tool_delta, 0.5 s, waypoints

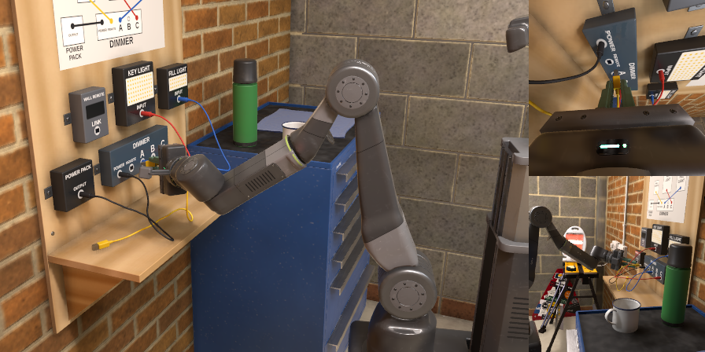R -257 449 1343, -57 15 81, -2 -99 17, 13. Base. Camera 589, 0 33 94, 100 -1 0

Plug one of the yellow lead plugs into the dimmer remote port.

R505484529487495493488 B500500500
